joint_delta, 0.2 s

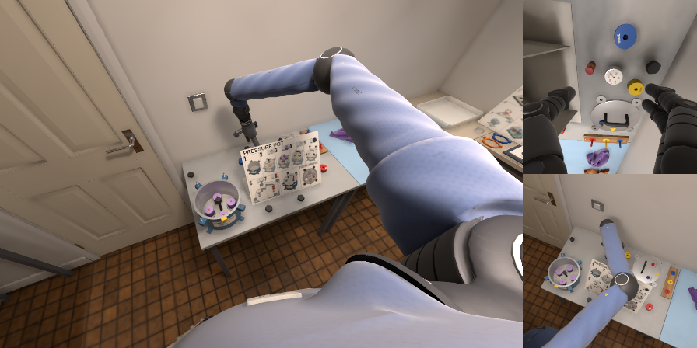R joints 88 22 -115 66 -75 -3 130, 933 -268 141, 4 -25 -97, 99 10 1, 118, tips 0 -71 177, 15 70 178, -15 70 178. Torso joints 870. Base. Head -19 50. Camera 132 -30 900, 60 -21 -77, -33 -95 0

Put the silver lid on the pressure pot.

R500478457445482475488501t500500500i500500500m500500500 B500500500 E500500
